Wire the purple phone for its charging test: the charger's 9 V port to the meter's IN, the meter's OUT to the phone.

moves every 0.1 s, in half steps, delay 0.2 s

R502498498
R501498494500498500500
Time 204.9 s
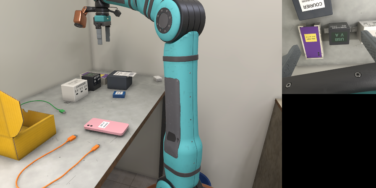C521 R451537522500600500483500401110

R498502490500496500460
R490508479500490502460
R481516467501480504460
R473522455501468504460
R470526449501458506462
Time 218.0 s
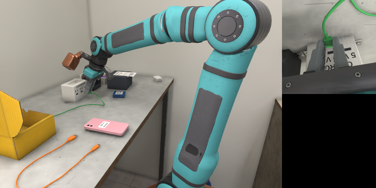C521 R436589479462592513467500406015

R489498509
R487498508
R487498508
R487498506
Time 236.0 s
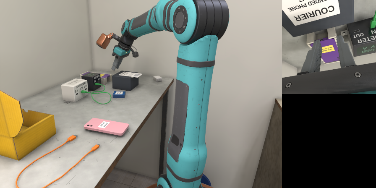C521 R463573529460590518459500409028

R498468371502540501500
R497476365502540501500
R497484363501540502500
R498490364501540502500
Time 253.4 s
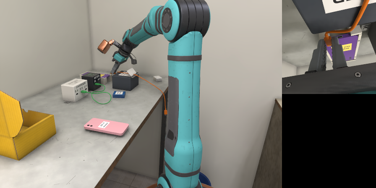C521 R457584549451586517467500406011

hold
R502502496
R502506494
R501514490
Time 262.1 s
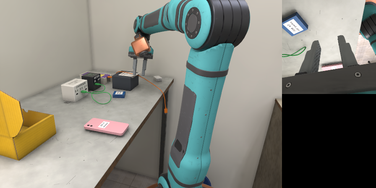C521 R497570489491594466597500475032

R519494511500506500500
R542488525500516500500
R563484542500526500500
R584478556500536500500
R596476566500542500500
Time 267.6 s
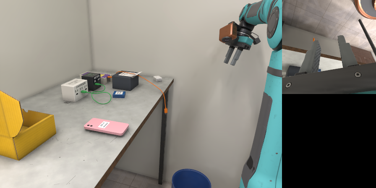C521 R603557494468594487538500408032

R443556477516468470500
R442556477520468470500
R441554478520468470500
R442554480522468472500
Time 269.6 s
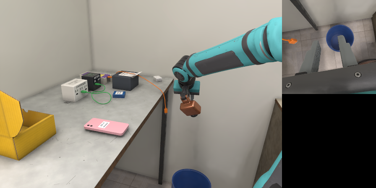C521 R555600483521579558596494474032

R448536499535466495500
R448536502533466497500
R451536506530468500500
R453536512527470500500
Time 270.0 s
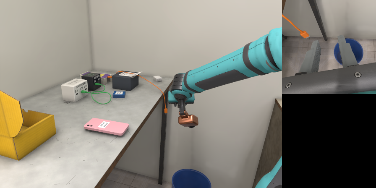C521 R545607484509563577600493494032

R456534518522474501500
R460530524518478501500
R471522520512484502500
R481512513509490501500
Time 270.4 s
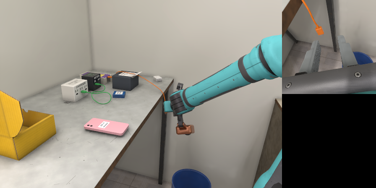C521 R537613486496550586599492509032

R492504507
hold
R500498500
hold
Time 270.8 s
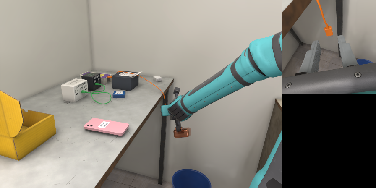C521 R534616489491546588599492515032

hold
R501502504
R500504513503500501500
R500510525506498500500
R499516536508498499500
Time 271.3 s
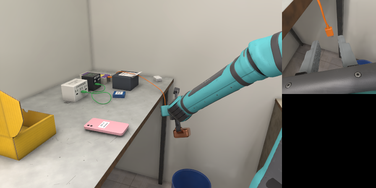C521 R534616489491546588599492515032

R499518540508498499500
R497518541506498498500
R497514535
R499510528
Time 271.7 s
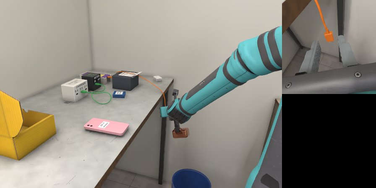C521 R533620496490542590598491515032

R500506519
R501502510
hold
hold
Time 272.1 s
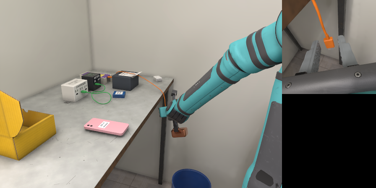C521 R533621500490542590598490516032

R501498497500500500468
hold
hold
hold
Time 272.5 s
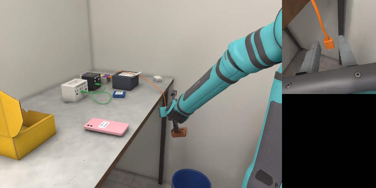C521 R533621500490542590598490516016

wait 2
R505496496
R513494494
R525488486498504501500
R537482477496506501500
R539472472490512501500
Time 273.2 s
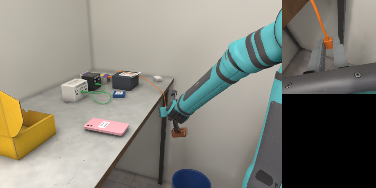C521 R534621500490542590598490516015

R535462471485516501500
R525456474481518500500
R515454477479518501500
R509456479479518502500
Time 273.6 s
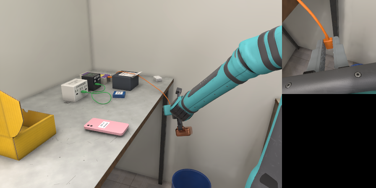C521 R540617496496547588599491509015

R505454481478520505500
R500450480475524507500
R494444478472526506500
R486436476469528509500
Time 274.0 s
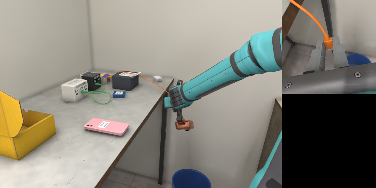C521 R541610493503556583600492501015

R478432475467532510500
R473428476466532512500
R468428477464534514500
R465428477466534514500
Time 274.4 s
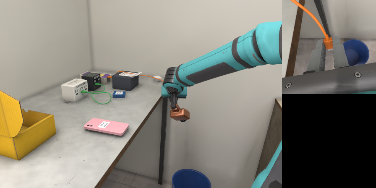C521 R539599489514571569599496483015

R461430478468534517500
R455436480471536515500
R448440484473538515500
R440446486474540513500
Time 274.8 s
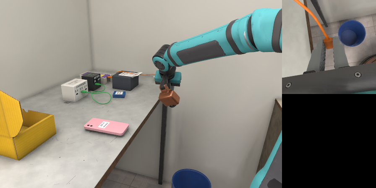C521 R534589486519583553594499467015

R437448487476542515500
R435450488478542514500
R434452489479544515500
R432454491479542516500
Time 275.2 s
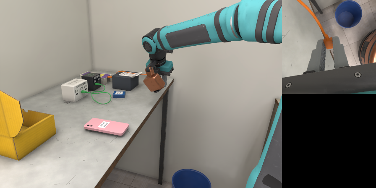C521 R523578483521592533583500445015

R431456494482544518500
R429462500484544518500
R425468508486544519500
R422474514488544518500
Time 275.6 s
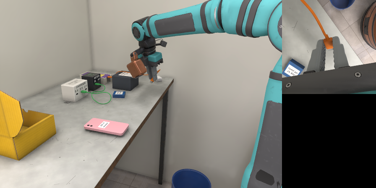C521 R511571482518597517567500426015

R422476519489544519500
R419478521490542519500
R419480522491542520500
R419482523494544521500
